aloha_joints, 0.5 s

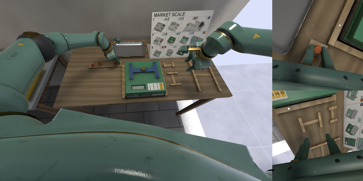R joints 105 46 -110 111 -129 77 -57, 515 -204 188, 34 3 -94, 91 26 33, 44. L joints 81 34 -104 56 -85 57 -65, 609 245 39, 17 -33 -93, -90 -44 -1, 20. Torso joints 354. Base. Camera 122 12 569, 44 8 -90, 19 -98 0
[1.419, 0.588, -1.821, 0.983, -1.485, 0.988, -1.142, 0.18, 1.832, 0.801, -1.927, 1.931, -2.254, 1.340, -0.993, 0.40, 0.354, 0.000, 0.000, 0.000]

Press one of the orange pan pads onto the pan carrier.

[1.622, 0.678, -1.929, 1.398, -1.687, 0.931, -0.542, 0.00, 1.832, 0.801, -1.926, 1.931, -2.254, 1.340, -0.993, 0.40, 0.354, 0.000, 0.000, 0.000]
